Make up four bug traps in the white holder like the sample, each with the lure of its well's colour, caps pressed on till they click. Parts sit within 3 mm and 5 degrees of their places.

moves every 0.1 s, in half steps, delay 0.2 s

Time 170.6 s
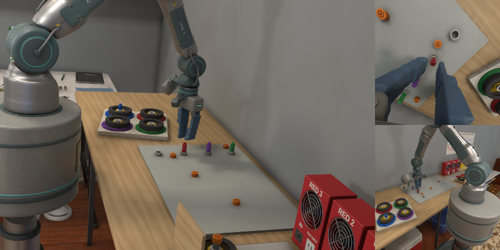C519 R512648646500600500435500576024e468503616

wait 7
R499514496
R501526496
R501538496
R501538496
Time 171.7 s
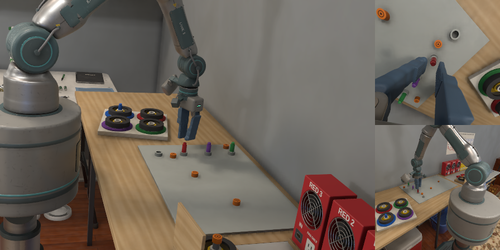C519 R512650645500600500435500576024e470505616

R499534494
R501526494
R501516496
R501510496
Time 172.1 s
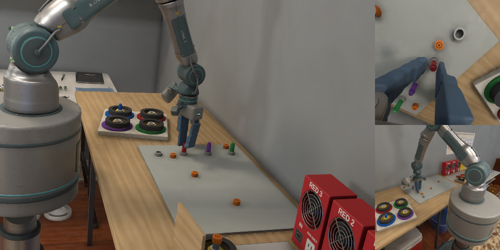C519 R512657645500600500435500576024e473509618

hold
hold
hold
R500500498500500500476
